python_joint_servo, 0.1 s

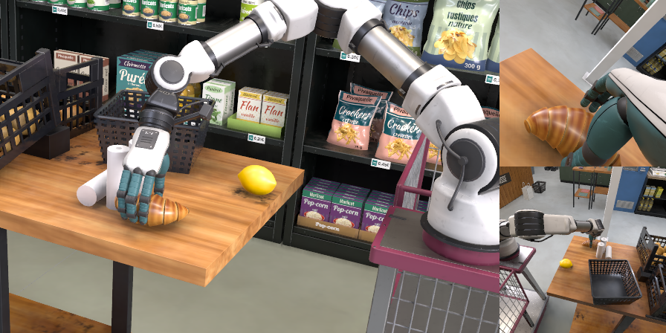R joints -60 -60 -113 98 -25 43 -63, 496 -643 35, 0 0 -100, 99 13 0, 75, tips 15 1 125, 21 91 125, 4 91 125, -12 92 122. Camera 1520 -127 556, -89 -29 -35, -34 93 9
arm.servo_j([-1.046, -1.044, -1.970, 1.716, -0.429, 0.748, -1.106])
arm.gripper.move(0.075)
arm.move_thumb(0.015, 0.001, 0.125)
arm.move_index(0.021, 0.091, 0.125)
arm.move_middle(0.004, 0.091, 0.125)
arm.move_ring(-0.012, 0.092, 0.122)

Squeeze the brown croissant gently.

arm.servo_j([-1.048, -1.054, -1.978, 1.718, -0.438, 0.737, -1.108])
arm.gripper.move(0.071)
arm.move_thumb(0.015, 0.003, 0.125)
arm.move_index(0.021, 0.089, 0.125)
arm.move_middle(0.004, 0.089, 0.125)
arm.move_ring(-0.012, 0.090, 0.122)
